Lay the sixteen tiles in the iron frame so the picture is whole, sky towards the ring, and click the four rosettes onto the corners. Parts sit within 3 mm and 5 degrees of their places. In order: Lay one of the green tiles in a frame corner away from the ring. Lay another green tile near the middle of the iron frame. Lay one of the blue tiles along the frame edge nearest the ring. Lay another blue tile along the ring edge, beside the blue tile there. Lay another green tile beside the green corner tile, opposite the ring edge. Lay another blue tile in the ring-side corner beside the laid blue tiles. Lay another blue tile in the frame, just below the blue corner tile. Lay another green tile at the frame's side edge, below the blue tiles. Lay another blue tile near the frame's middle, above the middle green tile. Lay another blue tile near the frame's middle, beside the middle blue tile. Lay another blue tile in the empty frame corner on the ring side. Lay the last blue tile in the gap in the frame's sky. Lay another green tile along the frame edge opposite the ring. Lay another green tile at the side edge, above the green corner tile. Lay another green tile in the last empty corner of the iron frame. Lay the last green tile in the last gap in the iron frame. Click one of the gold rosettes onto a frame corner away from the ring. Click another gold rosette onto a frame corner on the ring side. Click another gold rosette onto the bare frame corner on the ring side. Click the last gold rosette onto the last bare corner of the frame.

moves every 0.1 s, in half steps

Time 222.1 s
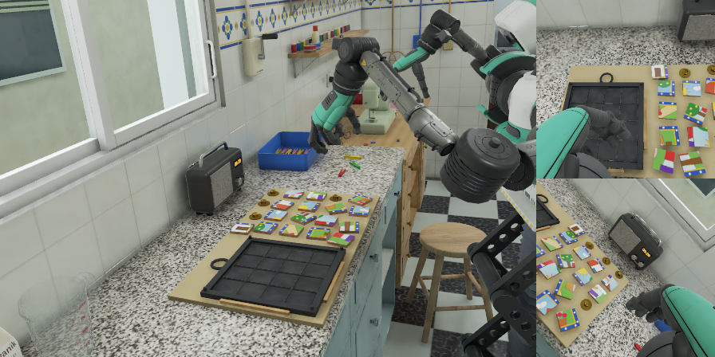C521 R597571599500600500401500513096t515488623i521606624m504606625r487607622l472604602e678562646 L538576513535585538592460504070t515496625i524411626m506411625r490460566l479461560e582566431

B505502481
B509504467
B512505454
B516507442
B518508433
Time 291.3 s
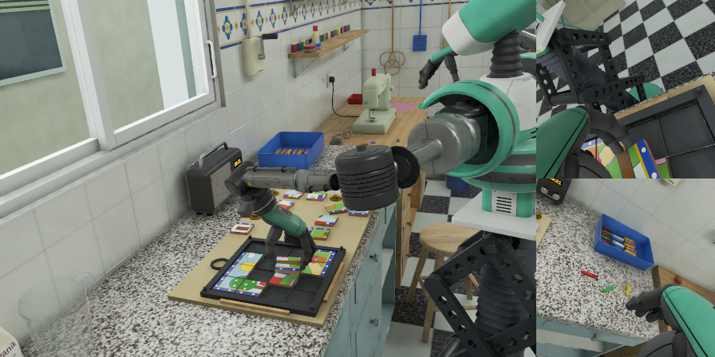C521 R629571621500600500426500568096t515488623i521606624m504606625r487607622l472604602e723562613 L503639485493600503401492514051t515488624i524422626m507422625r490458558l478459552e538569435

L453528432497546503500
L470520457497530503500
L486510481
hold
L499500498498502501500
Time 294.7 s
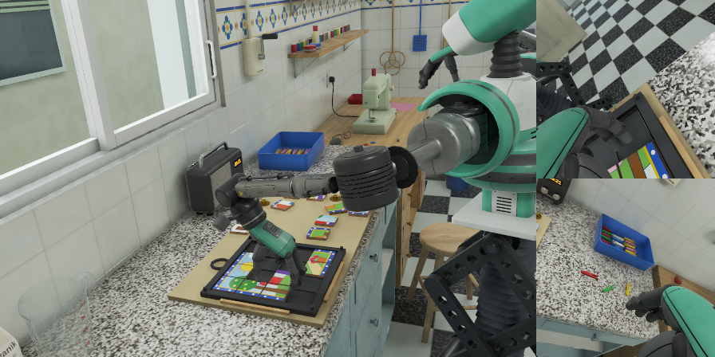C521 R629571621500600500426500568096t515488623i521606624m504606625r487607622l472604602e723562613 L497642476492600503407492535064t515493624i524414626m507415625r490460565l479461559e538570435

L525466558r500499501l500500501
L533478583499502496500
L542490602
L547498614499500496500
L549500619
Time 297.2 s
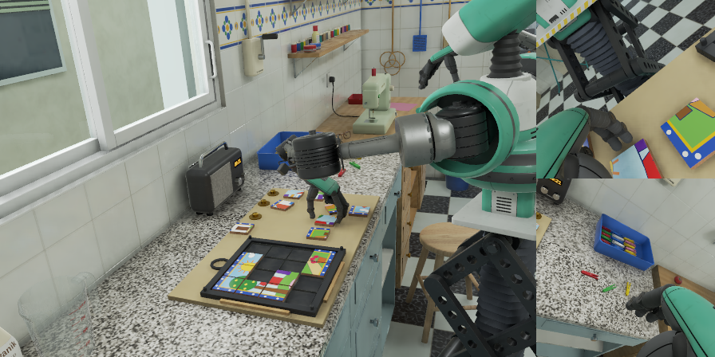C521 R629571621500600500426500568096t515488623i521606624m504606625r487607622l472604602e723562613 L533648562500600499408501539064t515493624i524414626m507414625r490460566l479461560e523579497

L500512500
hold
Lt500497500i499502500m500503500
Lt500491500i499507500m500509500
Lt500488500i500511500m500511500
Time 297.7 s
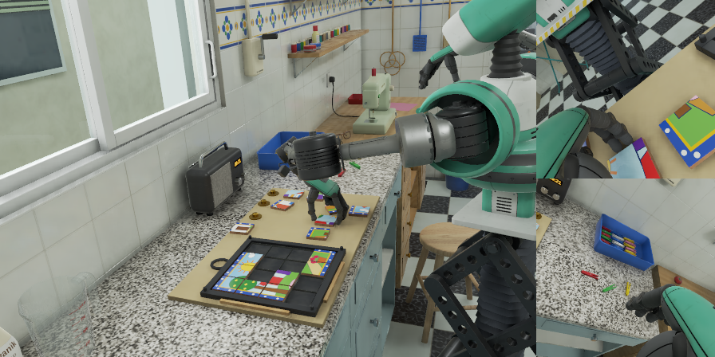C521 R629571621500600500426500568096t515488623i521606624m504606625r487607622l472604602e723562613 L533649562501600499408501539054t515488624i523418626m507419625r490460566l479461560e523580497

Lt500499500i500500499m500501500
Lt501495500i500500499m499501500r500500499l500500499
Lt501493499m499502499r500500497l501500497
L500500500t501492499i500503500m500504499
L502492499i500504500m500505499r500500497l501500497
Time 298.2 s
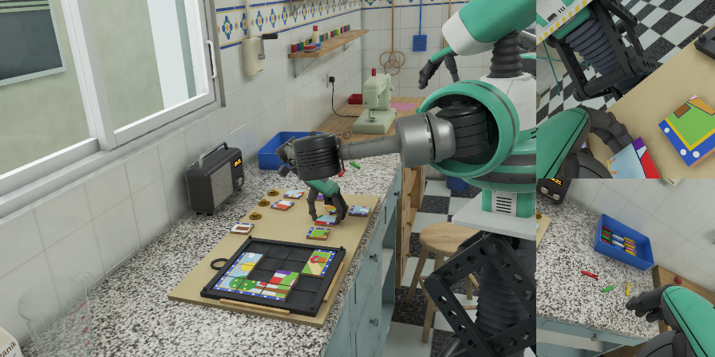C521 R629571621500600500426500568096t515488623i521606624m504606625r487607622l472604602e723562613 L533649562500600499408501539052t515485624i524419625m506419625r490460563l479461557e523580497

L500480497500498500500i500505500r500500497
L491466487501492502500l500500498
L481458472501482502500t500493500i499503500r500500497l500500498e490474455
L465456448503466503500e489470421
L452458428501450504500r499499498l500499498e494474396
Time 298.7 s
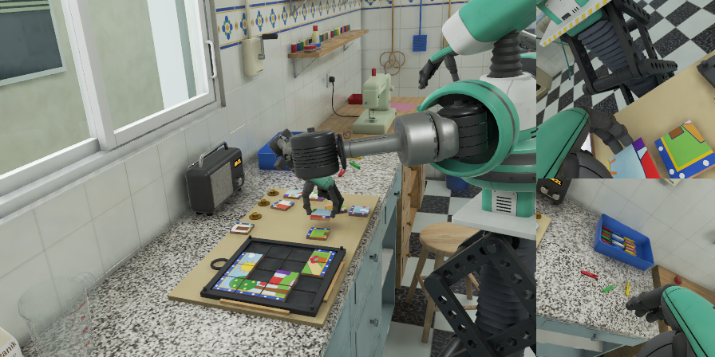C521 R629571621500600500426500568096t515488623i521606624m504606625r487607622l472604602e723562613 L528640554498600500403498523052t515486625i523419625m506420625r491460559l479461554e521575488

L441474408500438503500e504484377
L433490397500432503500e515488372
L428500391500428503500r500499499l500499499
L426498392498426504500
L427500393497426503500
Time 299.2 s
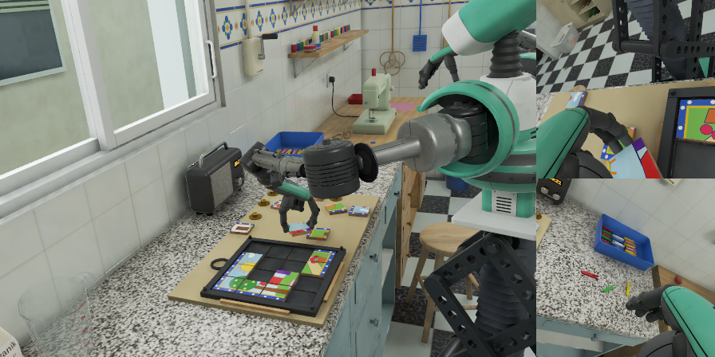C521 R629571621500600500426500568096t515488623i521606624m504606625r487607622l472604602e723562613 L510638528496600497408495461052t515486625i523419625m506420625r490458558l478459552e526572455

L427500393497428503500
L429500392497428503500
L429502395497430503500
L434514404495436504500
L443526417495444504500t499493499i500503500
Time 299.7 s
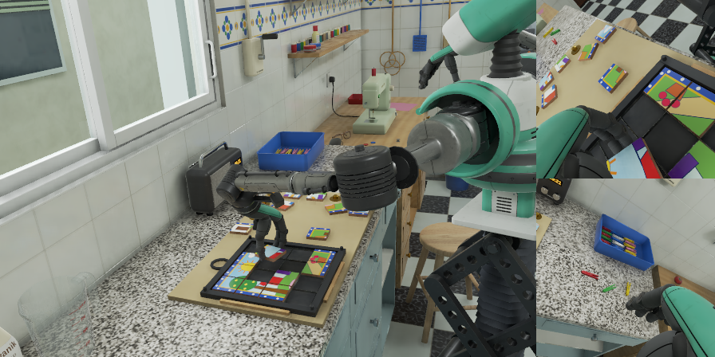C521 R629571621500600500426500568096t515488623i521606624m504606625r487607622l472604602e723562613 L492640501496600492447491416052t515486625i523419625m506420625r490458558l478459552e538569435

L459528438497458503500
L473520460498472501500
L486510481500486500500
hold
hold
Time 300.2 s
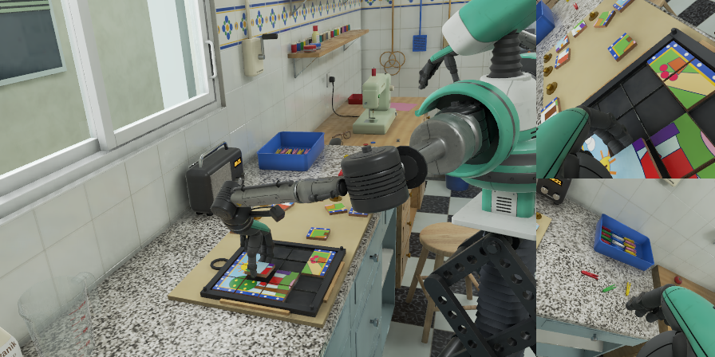C521 R629571621500600500426500568096t515488623i521606624m504606625r487607622l472604602e723562613 L487644494498600491463491408051t514486624i523419625m506420625r490458558l478459552e541569432

hold
hold
L503504500
L506508500500500503500
L504512499
L503510500
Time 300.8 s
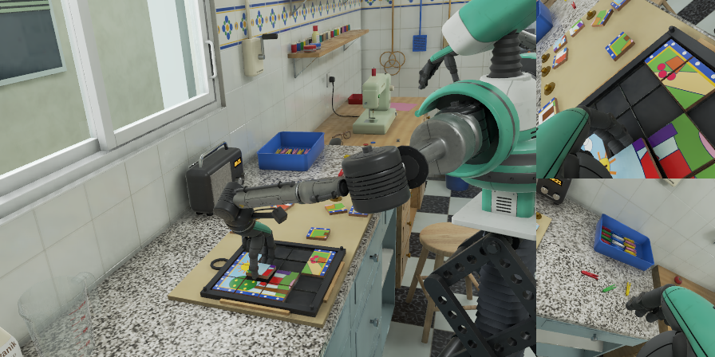C521 R629571621500600500426500568096t515488623i521606624m504606625r487607622l472604602e723562613 L488645494496600491463490408051t514486624i523419625m506420625r490458558l478459552e542569432

L500508500
hold
hold
L500500500t500495500m500503500
Lt500498500i500501500m500501500
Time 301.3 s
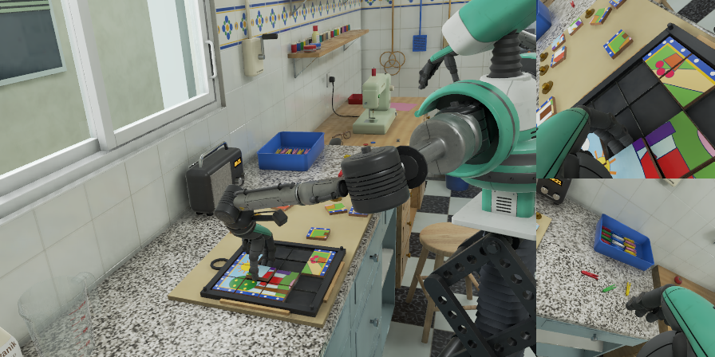C521 R629571621500600500426500568096t515488623i521606624m504606625r487607622l472604602e723562613 L488646494496599491463490408052t514486624i523419625m506420625r490458558l478459552e541569432

Lt500501500i500499500m500499500
Lt500501500i500498500
Lt500502500i500498500m500498500
Lt500504500i500497500m500497500r500500501l500500501
Lt501505500i500497500m500496500r500500503l500501504
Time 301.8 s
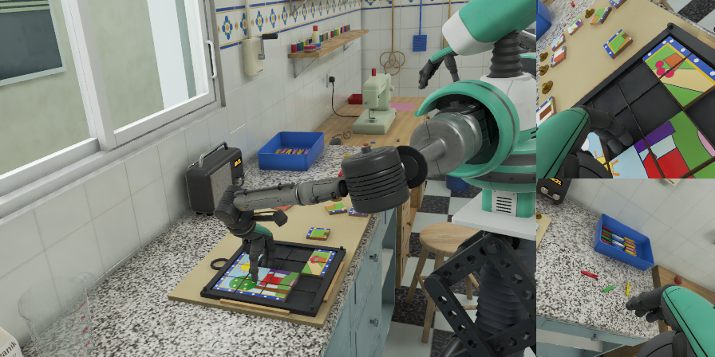C521 R629571621500600500426500568096t515488623i521606624m504606625r487607622l472604602e723562613 L488646494496600491463490408057t514489624i524417625m506417625r490458558l478459552e541569432

Lr500500504l500501503
Lr500500504l500500503
Li500499500r500500503l500500502
L500498500
L500490500r500500502l500500502
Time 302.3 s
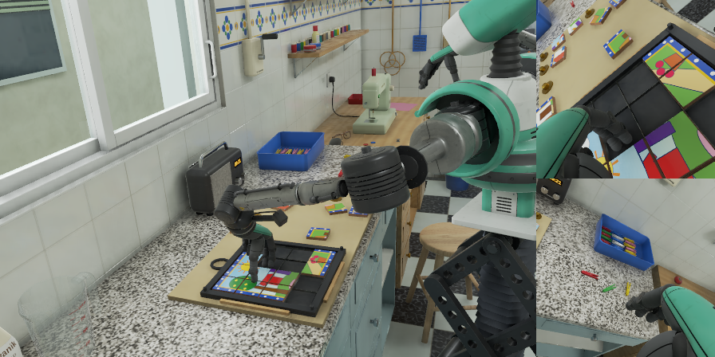C521 R629571621500600500426500568096t515488623i521606624m504606625r487607622l472604602e723562613 L488646494496600491463490408063t515492624i524414625m506414625r490458563l478460557e541569432

L500480503
L503468516502500499500l501500501
L508462533r500501501
L513466560502500499500l501501501
L517478586502500499500r500501501
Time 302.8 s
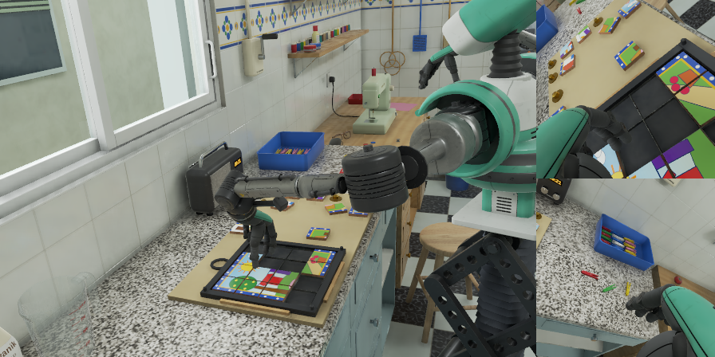C521 R629571621500600500426500568096t515488623i521606624m504606625r487607622l472604602e723562613 L489639500497600492463491408063t515492624i524414625m506414625r490459565l479460559e541569433

L521490609503500497500
L525496622
L527498628503502500500e457504560
L526500629503502500500
L524498628504500499500
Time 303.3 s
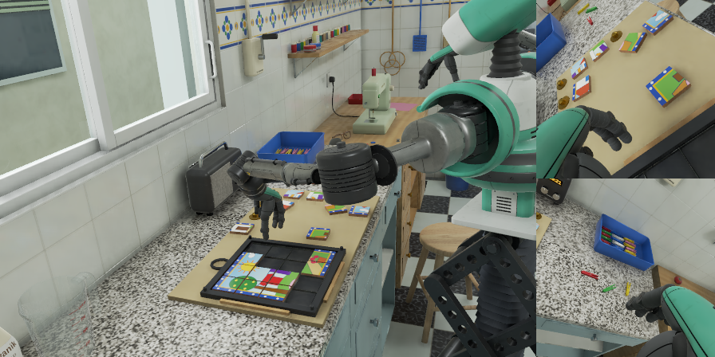C521 R629571621500600500426500568096t515488623i521606624m504606625r487607622l472604602e724562613 L495638531498600493462493408063t515492624i524414625m506414625r490460566l479461559e530571446

L527502628504500499500
L526500629
L526500629503500500500e470504593
L526498626504500499500e475500596
L526498626
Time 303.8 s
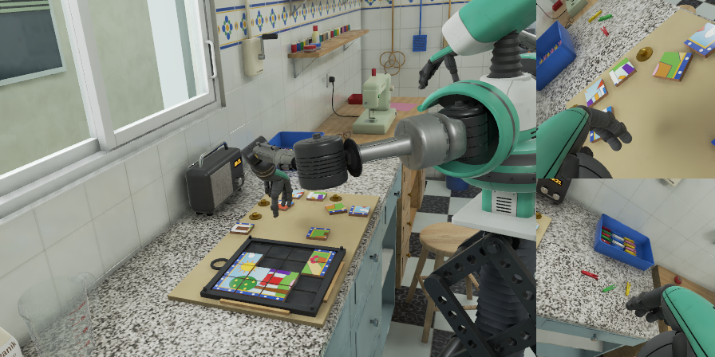C521 R629571621500600500426500568096t515488623i521606624m504606625r487607622l472604602e723562613 L502638564499600495462496408063t515492624i524414625m506414625r490460566l479461559e522572470

L526498629506500500500
L527500628
L526500626e508506618
L525502625503500500500e519506619
L522512616504500499500e530514612
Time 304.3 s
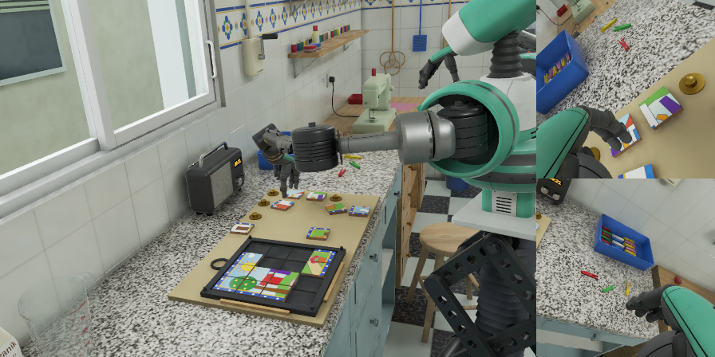C521 R629571621500600500426500568096t515488623i521606624m504606625r487607622l472604602e723562613 L508638594500600497462497408063t515492624i524414625m506414625r490460566l479461559e523574499

L519526600
L514526573
L508520546
L503510521
hold
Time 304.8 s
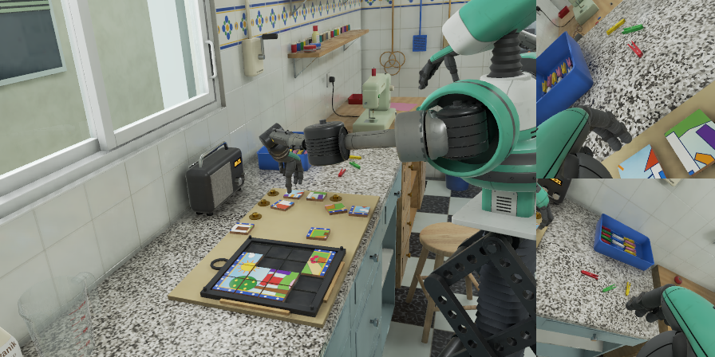C521 R629571621500600500426500568096t515488623i521606624m504606625r487607622l472604602e723562613 L513643614501600499461499408063t515492624i524414625m506414625r490460566l479461559e531579518

hold
hold
hold
hold
L497512500503500500500
L497522500
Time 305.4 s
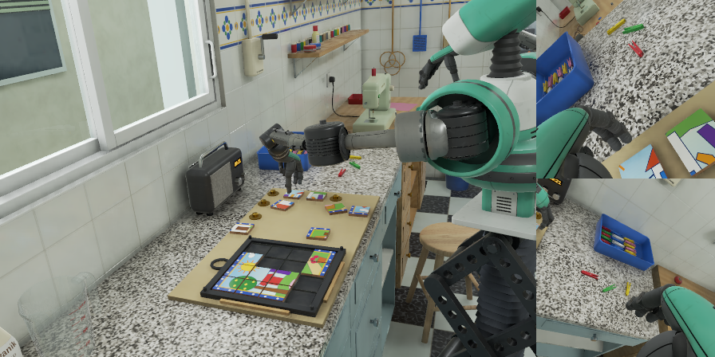C521 R629571621500600500426500568096t515488623i521606624m504606625r487607622l472604602e724562613 L512644614500600500461500408063t515492624i524414625m506414625r490460566l479461559e531579517

L497528500
L500524500
L500518500
L500512500
hold
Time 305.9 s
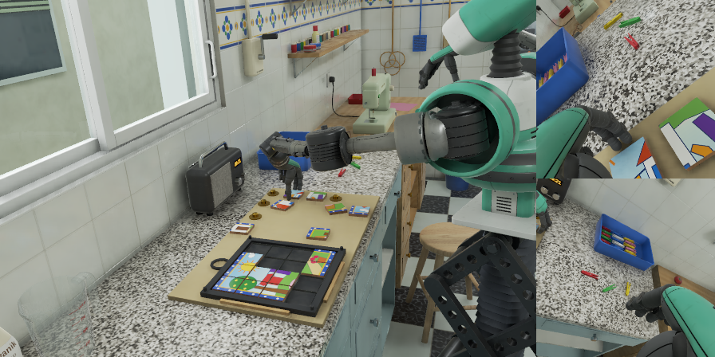C521 R629571621500600500426500568096t515488623i521606624m504606625r487607622l472604602e724562613 L512649614500600500462500408063t515492624i524414625m506414625r490460566l479461559e532583518

Lt500498500i500503500m500503500
Lt500492500i500509500m500508500
Lt500498500i500503500m500504500
Lt501494500i500501500r500500499l500500499
L500500500t501491500i500502500m500502500r500500497l500500497
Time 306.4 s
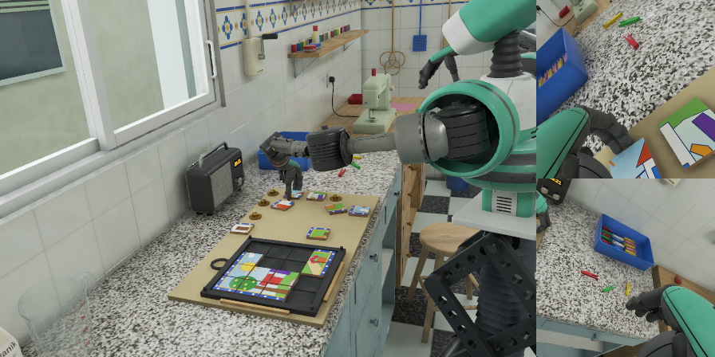C521 R629571621500600500426500568096t515488623i521606624m504606625r487607622l472604602e724562613 L512649614500600500462500408056t515490624i524419625m506419625r490460566l479461559e532583519

L500492500
L500482497t500492500i500503500m500503500r500500497l501500497
L497466484503494500500t500493499i500504500m500504499r500500497
L494458466503486500500i500505500m500505499l501499498e463466440
L487454437503474500500r500500497l500500498
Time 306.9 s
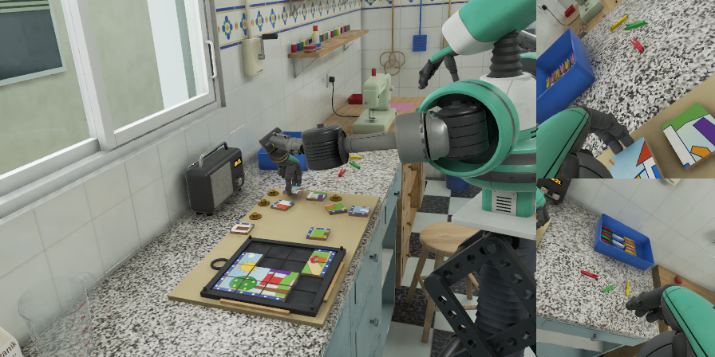C521 R629571621500600500426500568096t515488623i521606624m504606625r487607622l472604602e723562613 L512645613500600501464501407052t515486625i524420626m506420625r490460561l479461555e528579512

L483458411503464497500l500499498
L479474388503454497500
L480490377503448497500t501492499r500499499l500499499
L483500371503446497500e497462364
L483500371503446497500
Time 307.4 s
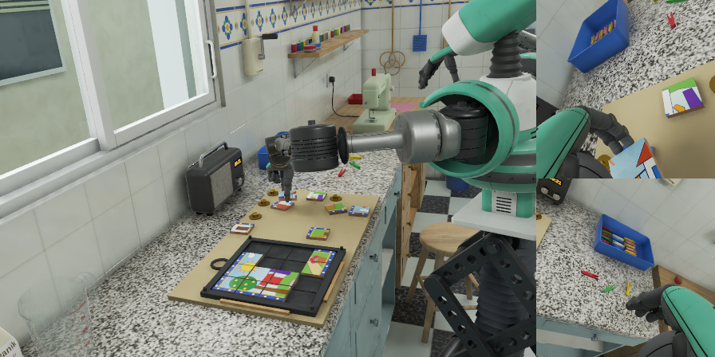C521 R629571621500600500426500568096t515488623i521606624m504606625r487607622l472604602e723562613 L506638584499600504505504400051t515487624i524421626m507421625r490459558l479459553e521568478

L481500373502446499500r499499499
L480500371502444499500
L480500371503444500500
L477500371503444500500
L477502371500446500500
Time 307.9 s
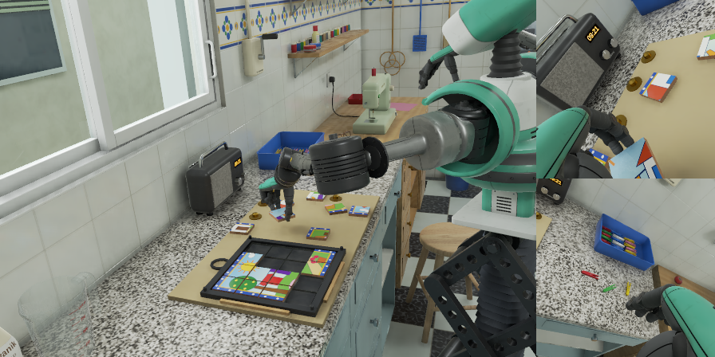C521 R629571621500600500426500568096t515488623i521606624m504606625r487607622l472604602e724562613 L501638551497600507551508415051t515487624i524421626m507421625r490458558l478459553e531568446

L477502371500446500500
L477502371500444500500
L476504372498444501500
L479516382498450501500e566510442
L481528397500456503500e555512457
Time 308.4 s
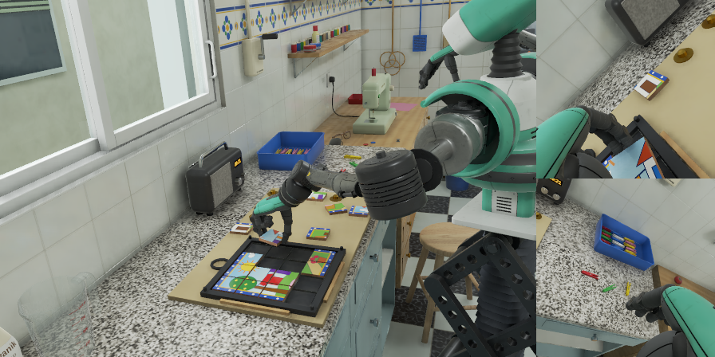C521 R629571621500600500426500568096t515488623i521606624m504606625r487607622l472604602e723562613 L495639519493600506585509448051t515487624i524421626m507421625r490458558l478459552e548570426

Re500500500 L486530424498468501500e537510473
L489520451498478501500
L493510477
L499506490499496498500
hold
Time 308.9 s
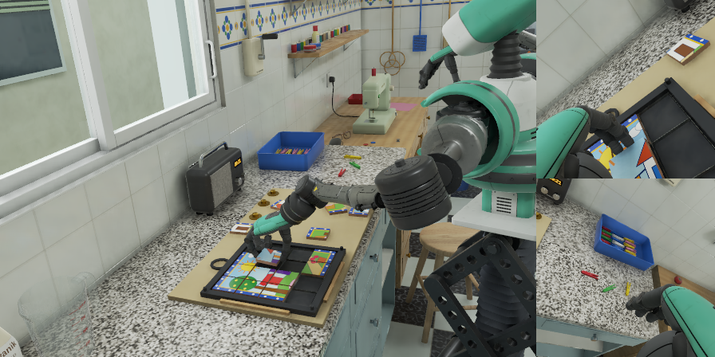C521 R629571621500600500426500568096t515488623i521606624m504606625r487607622l472604602e723562613 L493644507491600504592510463051t515487624i524421626m507421625r490458558l478459552e554572422

hold
L499504498497500500500
L499508498
L499510498
L500510500
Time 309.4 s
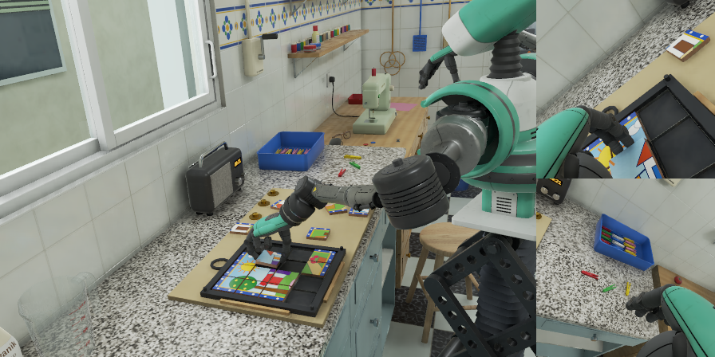C521 R629571621500600500426500568096t515488623i521606624m504606625r487607622l472604602e723562613 L493646507491600503592509463051t515487624i524421626m507421625r490458558l478459552e553571422

L500506500
L500502500
L500500500
Lt500494500i499503500m500503500
Lt500498500i500501500m500501500
Lt500501500i500499500m500499500
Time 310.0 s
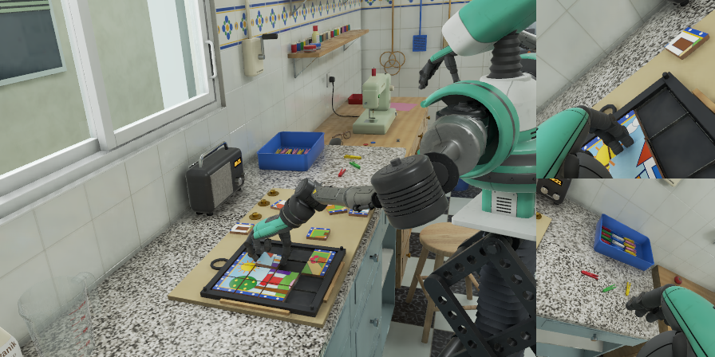C521 R629571621500600500426500568096t515488623i521606624m504606625r487607622l472604602e723562613 L493647507491600503592509463052t515487624i524420626m507420626r490458558l478459552e553571422

Lt500501500
Lt500502500i500498500m500498500
Lt500502500i500497500m500497500
Lt500504500i500495500m500495500r500501502l500501502
Lr500502503l500500503
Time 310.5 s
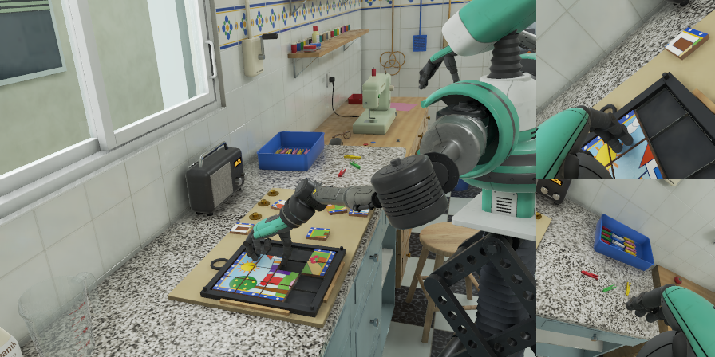C521 R629571621500600500426500568096t515488623i521606624m504606625r487607622l472604602e723562613 L493646507491600503592509463059t515490624i524417626m507416625r490459558l478459553e553571422

Lt500502500r500501506l500500503
Ll500500503
hold
L500490500r500500502l500500502
L501480502500502500500r500500502
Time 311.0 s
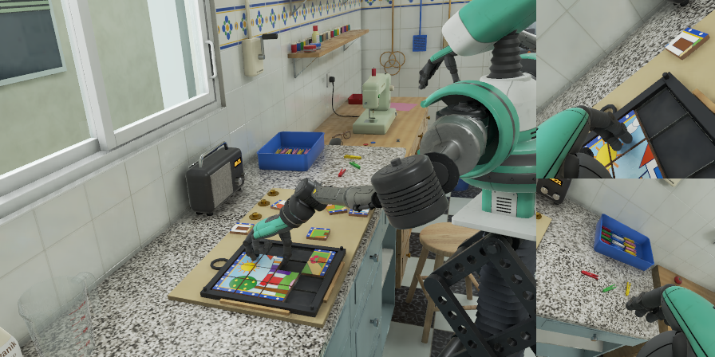C521 R629571621500600500426500568096t515488623i521606624m504606625r487607622l472604602e723562613 L493646507491600503593509463063t515492624i524415626m507414625r490460564l478460557e553571422

L512468511499508498500
L524462524499516498500l501501501
L541466544497528497500
L558478560499540496500
L576492577499550496500l500501501
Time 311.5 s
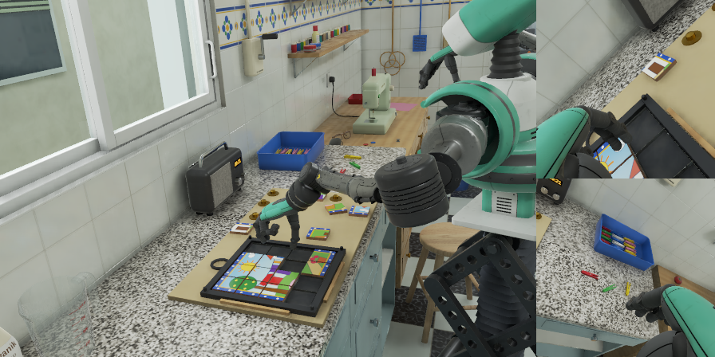C521 R629571621500600500426500568096t515488623i521606624m504606625r487607622l472604602e723562613 L501638515494600503584507446063t515492624i524414626m507414625r490460566l479460559e553571422

L584498586497556497500
L591500591497560497500
L590498594497562497500
L589500592497562497500
L589500592499560498500
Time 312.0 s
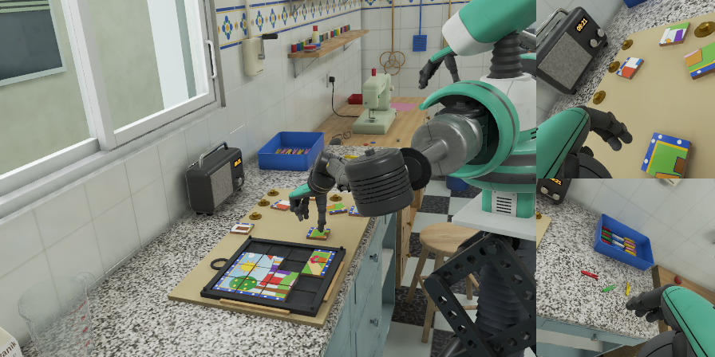C521 R629571621500600500426500568096t515488623i521606624m504606625r487607622l472604602e723562613 L521638536498600503550504414063t515492624i524414626m507414625r490460566l478461560e541570432

L591500591497560497500e435496578
L591500591497560497500e436490594
L589498592499560498500e439484607
L588504591499560498500
L581512583497554500500
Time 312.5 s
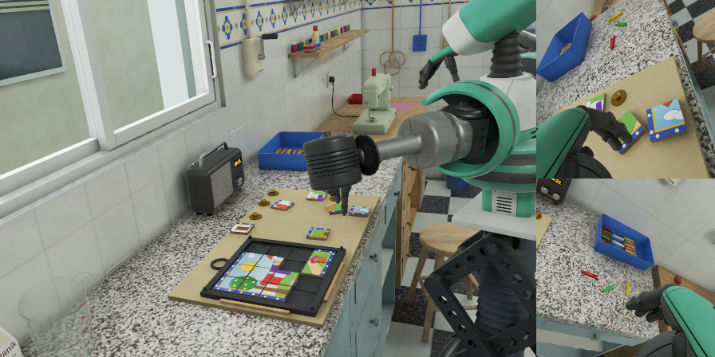C521 R629571621500600500426500568096t515488623i521606624m504606625r487607622l472604602e724562613 L547638561500600501493501400063t515492624i524414626m507414625r490460566l478461560e525568457

L571524571497546500500
L552524553500534500500
L533518535500524500500
L516508518
hold
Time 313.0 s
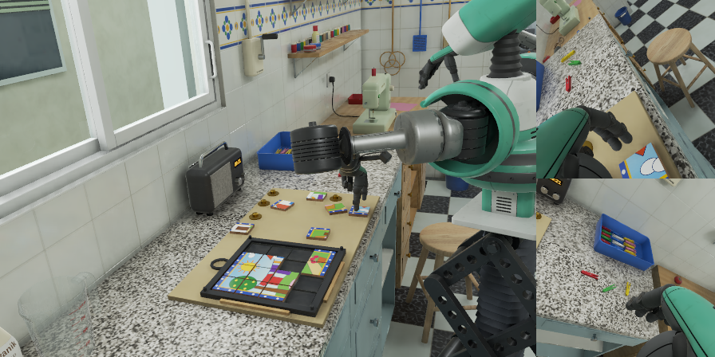C521 R629571621500600500426500568096t515488623i521606624m504606625r487607622l472604602e724562613 L559643573500600499466499406063t515492624i524414626m507414625r490460566l478461560e521569477

L499500498502500499500
L500500497
hold
L500502500
L499510498
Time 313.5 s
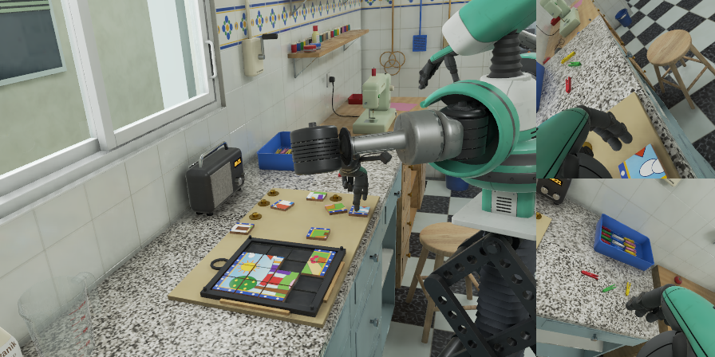C521 R629571621500600500426500568096t515488623i521606624m504606625r487607622l472604602e724562613 L559643573501600499466499406063t515492624i524414626m507414625r490460566l478461560e521569476

L500520497
L500524497
L500522500e500504506
L500518500e500502506
L498512501e500502506
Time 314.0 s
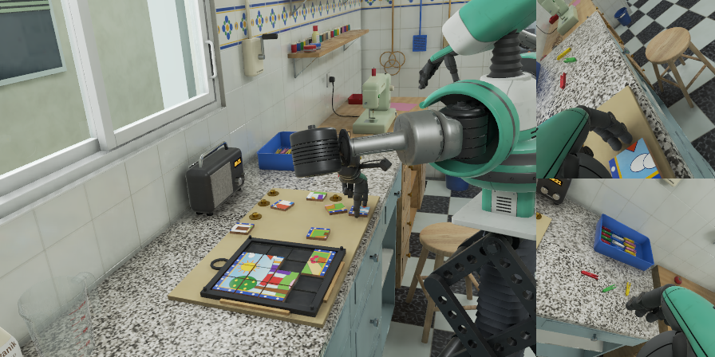C521 R629571621500600500426500568096t515488623i521606624m504606625r487607622l472604602e724562613 L559649573500600499466499406063t515492624i524414626m507414625r490460566l478461560e521571477

L500506500
L500502500t500497500i500501500m500503500
Lt500491500i500507500m500508500
Lt500489500i500510500m500511500
Lt500495500i500510500m500505500
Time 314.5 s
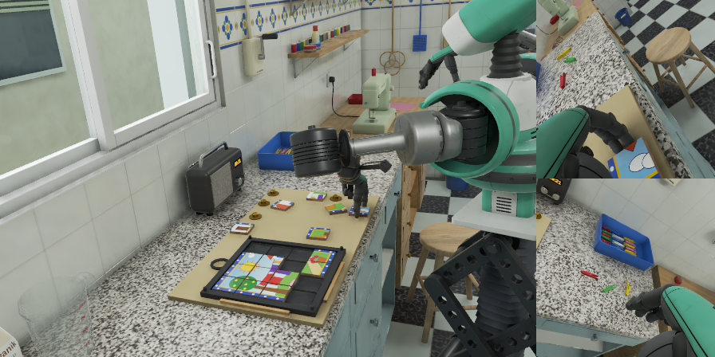C521 R629571621500600500426500568096t515488623i521606624m504606625r487607622l472604602e724562613 L559649573501600500466500406053t515487624i524419626m507420625r490460566l478461560e521571477

Lt500502500i500501500m499500500
Lt500496499i499500499m499502499l501500499
Lt501491499i499502499m500504499r500500497l501500497
L499492498
L497482497t500493500i500504500r500500497l501500497
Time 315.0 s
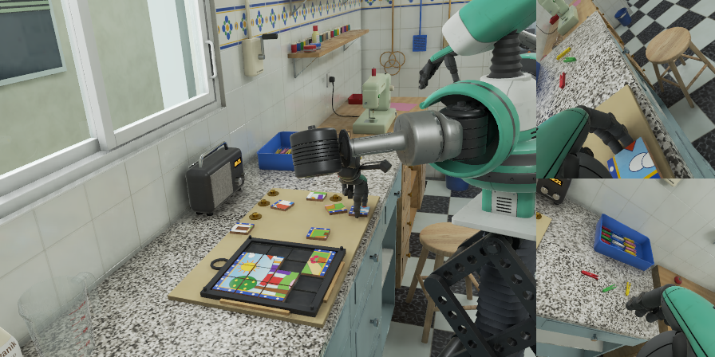C521 R629571621500600500426500568096t515488623i521606624m504606625r487607622l472604602e723562613 L559649573501600500466500406052t515486624i524419625m506420625r490460564l479461558e521571477

L486468491498508501500m500505500r500500497l501499497
L470460481497518503500
L446456465497532503500r500500497l500500498
L424458453496546501500r500499498l500499498
L403472439496560501500
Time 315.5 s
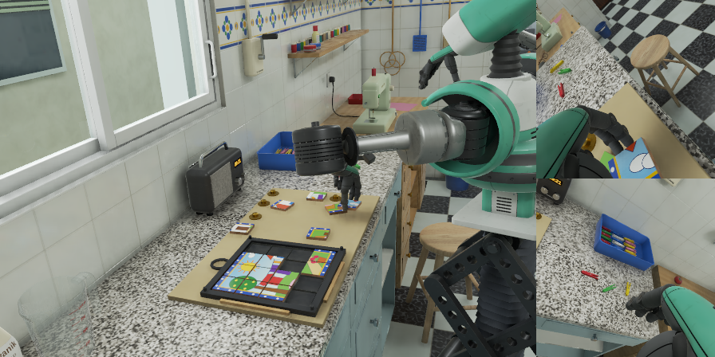C521 R629571621499600500426500568096t515488623i521606624m504606625r487607622l472604602e723562613 L551641568499600498451497413051t515487624i524420625m507420626r490460560l479460554e522568469

L393486429496570501500
L384498423496574501500t500492499m500504499r500499499l500499499e502506493
L382500423497576503500e498500510
L382500423497576503500e496500520
L383500422497574503500r500499499e494502529
